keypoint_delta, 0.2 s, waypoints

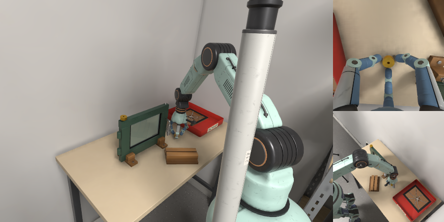R 135 667 996, 0 100 -1, -91 0 -41, 36, tips 0 -27 146, 23 13 146, -22 12 146. Base. Camera 1450, 5 46 88, 99 -11 0

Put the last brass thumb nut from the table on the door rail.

R500506500486500494514499506t500507500i494497500m506497500
